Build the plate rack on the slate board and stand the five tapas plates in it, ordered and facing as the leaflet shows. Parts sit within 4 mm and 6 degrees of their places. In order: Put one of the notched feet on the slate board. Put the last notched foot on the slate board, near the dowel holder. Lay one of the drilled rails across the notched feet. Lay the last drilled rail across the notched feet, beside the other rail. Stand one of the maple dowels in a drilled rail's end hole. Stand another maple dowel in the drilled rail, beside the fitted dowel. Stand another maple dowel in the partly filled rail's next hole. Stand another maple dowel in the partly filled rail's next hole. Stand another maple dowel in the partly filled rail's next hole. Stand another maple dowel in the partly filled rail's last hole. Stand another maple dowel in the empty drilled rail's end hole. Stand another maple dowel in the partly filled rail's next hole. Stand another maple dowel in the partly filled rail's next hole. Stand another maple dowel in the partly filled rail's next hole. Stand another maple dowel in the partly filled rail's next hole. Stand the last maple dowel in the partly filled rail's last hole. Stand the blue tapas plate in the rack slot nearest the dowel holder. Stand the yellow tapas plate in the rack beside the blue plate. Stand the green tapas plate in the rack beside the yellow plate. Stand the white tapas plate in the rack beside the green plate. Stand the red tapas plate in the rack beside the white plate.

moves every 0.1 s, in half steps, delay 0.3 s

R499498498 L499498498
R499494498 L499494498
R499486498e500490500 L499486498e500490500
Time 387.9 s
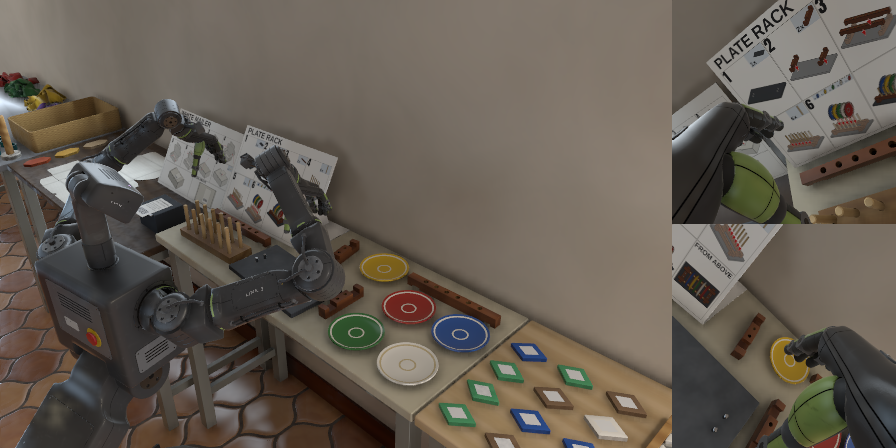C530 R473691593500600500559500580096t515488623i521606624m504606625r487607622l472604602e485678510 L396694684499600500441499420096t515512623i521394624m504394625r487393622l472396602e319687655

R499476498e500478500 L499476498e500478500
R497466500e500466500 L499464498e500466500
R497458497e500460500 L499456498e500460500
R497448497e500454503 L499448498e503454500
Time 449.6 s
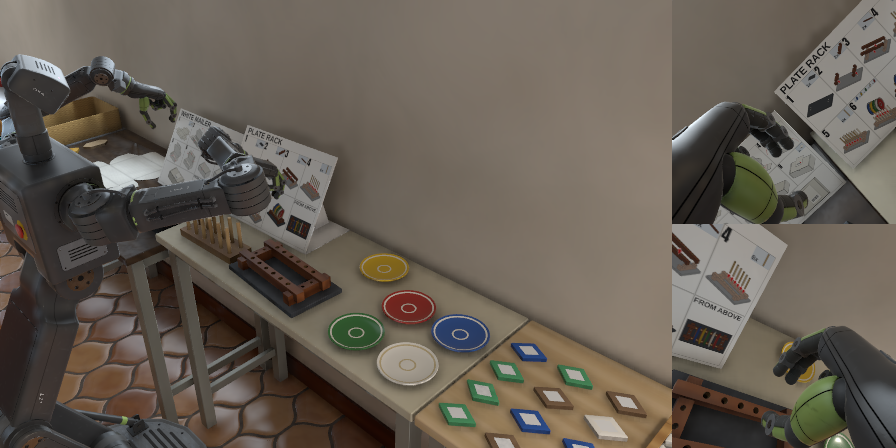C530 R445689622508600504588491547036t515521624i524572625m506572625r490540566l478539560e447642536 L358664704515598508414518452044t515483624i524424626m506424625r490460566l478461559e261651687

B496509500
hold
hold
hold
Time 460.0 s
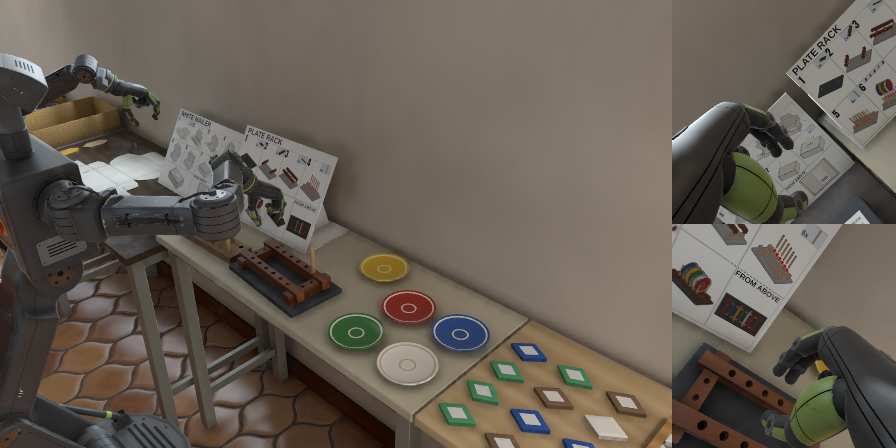C530 R444706621500600501577499564036t515522624i524572625m506573626r490540566l478539559e434651528 L346664709515598508414517452044t515483624i524424626m506424625r490460566l478461559e248651693

R419526546e494506588
R425528541
R443524531
R461518519
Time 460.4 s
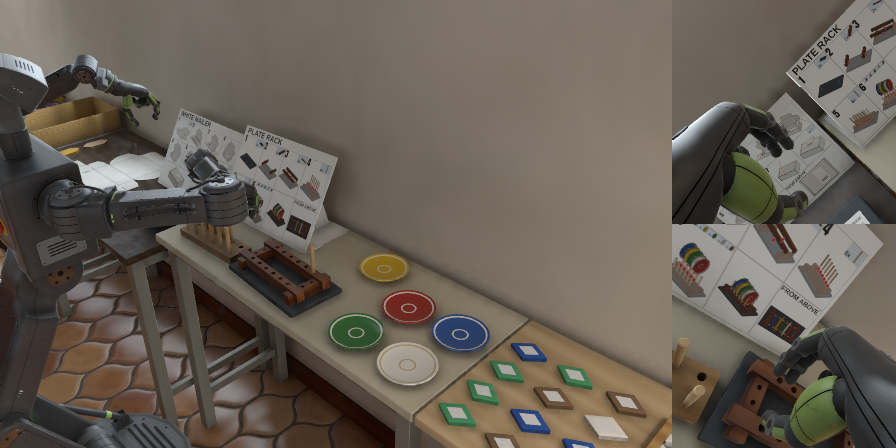C530 R426710632500600500577500564036t515522624i524572625m506573626r490540566l479539560e436652544 L346664709515598508414517452044t515483624i524424626m506424625r490460566l478461559e248651693

R479508509500500500500
hold
hold
hold
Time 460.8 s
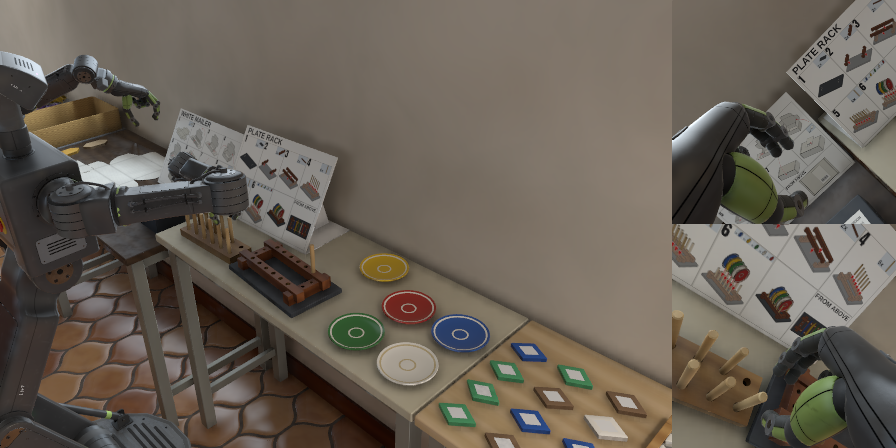C530 R413715640500600500577500564036t515522624i524572625m506572626r490540566l479539560e434654558 L346664709515598508414517452044t515483624i524424626m506424625r490460566l478461559e248650693

hold
hold
R502498496
hold
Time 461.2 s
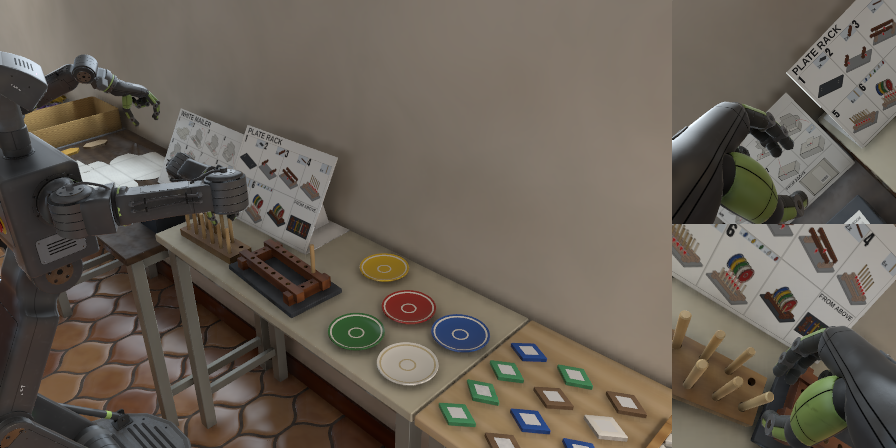C530 R412715641500600500577500564036t515522624i524572625m506572626r490540566l479539560e434654560 L346664709515598508414517452044t515483624i524424626m506424625r490460566l478461559e248650693

hold
hold
R502514496t500504500i500495500m500494500
R502530496
R502534496i500495500m500494500
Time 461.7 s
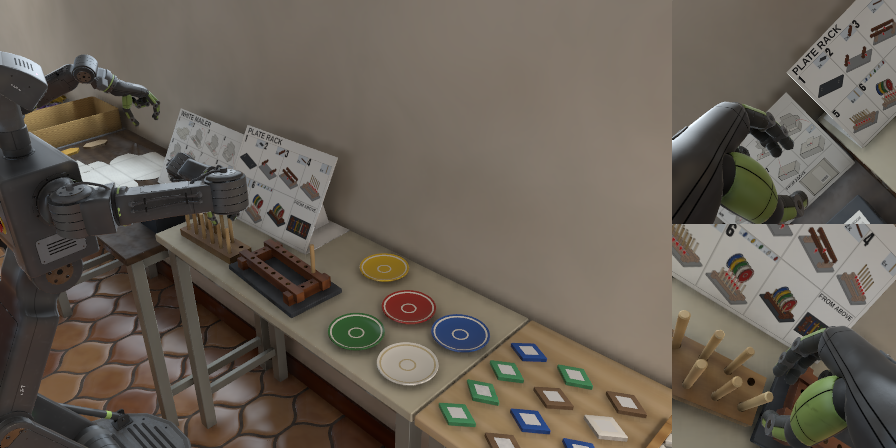C530 R413715641500600500577500564036t515522624i524572625m506572626r490540566l479539560e434654559 L346664709515598508414517452044t515483624i524424626m506424625r490460566l478461559e248650692

R500528497t499503500i500495500m500494500
R500524497t499503500i500495500m500494500
R500522497t500503500i500495500m500494500
R500512497t500504500i500495500m500494499
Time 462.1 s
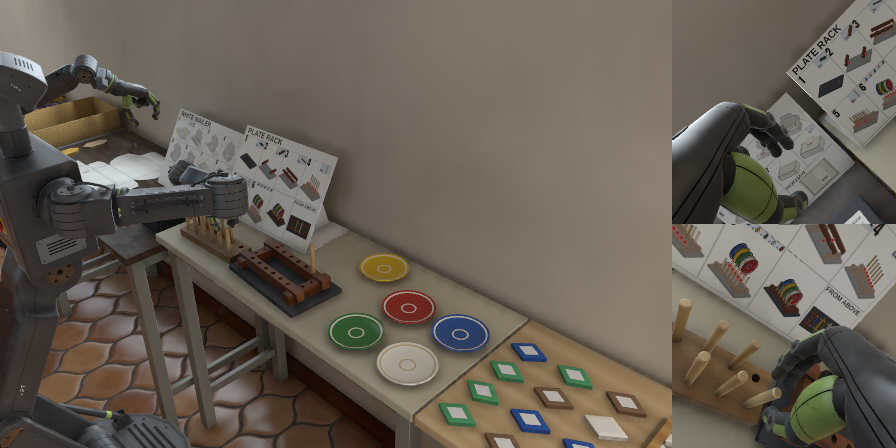C530 R413721640500600500577500564026t516525624i524567625m506566626r490540566l479539560e434657559 L346664709515598508414517452044t515483624i524424626m506424625r490460566l478461559e248650693

Rt500504500i500495500m500494499
Rt500504500i500495500m500495500
Rt500504500i500495500m500496500
Rt500504500i500495500m500496500
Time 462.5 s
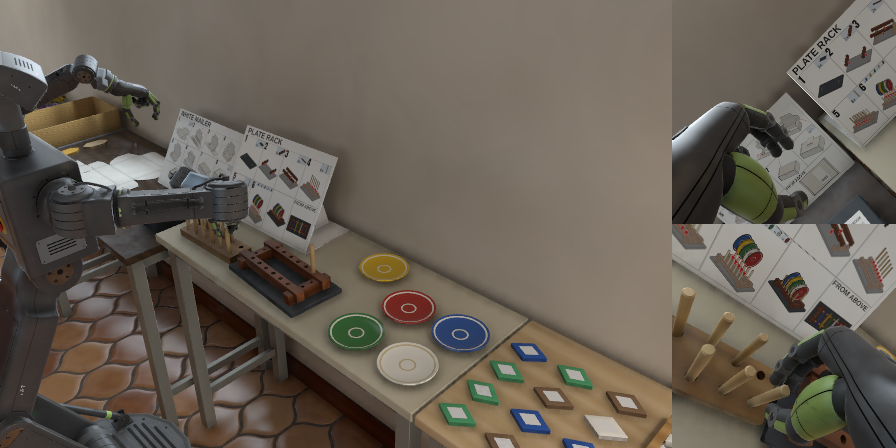C530 R413725640500600500577500564015t515529624i524561625m506558625r490540566l479539560e433660560 L346664709515598508414517452044t515483624i524424626m506424625r490460566l478461559e248650693

Rt500504500i500494500m500496500
Rt500501500i499498500m500499500
Rt501506498i498497498m500498498r500500499l500500499
Rt501512496i498496497m500497497r500500497l500500497
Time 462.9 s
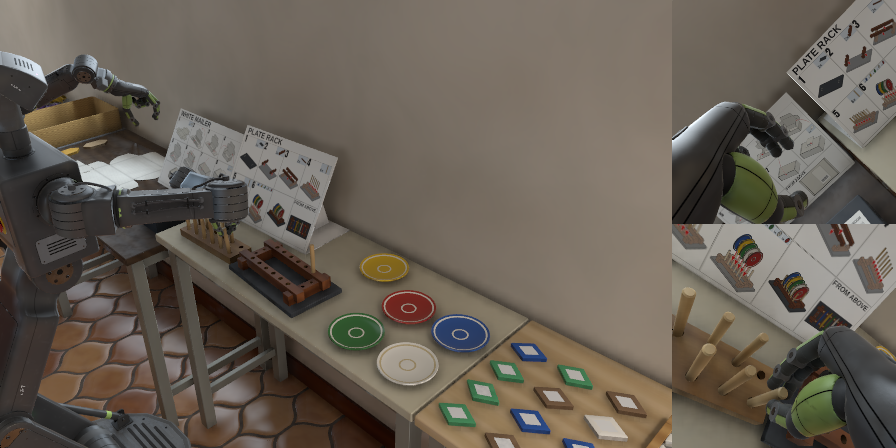C530 R413725640500600500577500564006t515533624i524555626m506553625r490540566l479539560e433660560 L346664709515598508414517452044t515483624i524424626m506424625r490460566l478461559e248650693

Rt501510497i499496498m500497498l501500497
R500494497t501507498m500498499r500500497
R500474497t501505499i499496499r500500497l501501498
R502452496t500504499l500500498
